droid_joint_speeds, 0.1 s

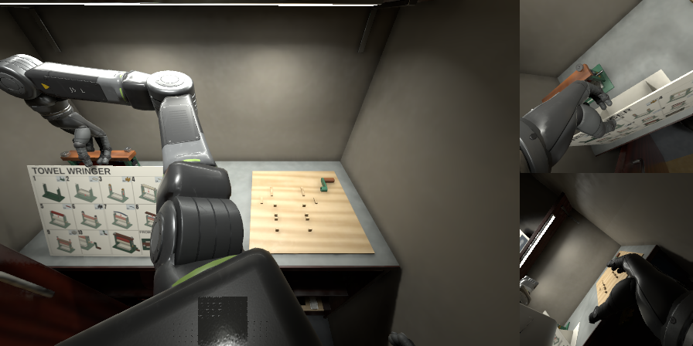R joints -31 13 -3 139 -86 58 -162, 198 -21 182, -28 96 6, 96 27 3, 96, tips 15 -12 123, 21 106 124, 4 106 125, -13 107 122, -28 104 102. L joints 148 73 28 76 -95 -99 -93, -222 660 275, -21 -44 -87, -37 -79 49, 28, tips 15 -25 124, 24 -69 125, 7 -69 125, -10 -39 65, -22 -40 58. Torso joints 387. Base. Head 63 41. Camera 25 78 587, 34 67 -66, 89 -45 0

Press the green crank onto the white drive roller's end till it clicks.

[0.00, 0.00, 0.00, 0.00, 0.00, 0.00, 0.00, 0.00, 0.000, 0.000, 0.000, 0.000, 0.000, 0.000, 0.000, 0.000, 0.000, 0.000, 0.000, 0.000, 0.000, 0.000, 0.000, 0.04, 0.02, -0.09, -0.07, 0.04, -0.05, 0.05, 0.70, 0.000, 0.000, 0.000, 0.000, 0.000, 0.000, 0.000, 0.000, 0.000, 0.000, 0.000, 0.000, 0.000, 0.000, 0.000, 0.000, 0.000, 0.000, 0.00, 0.00, 0.00]
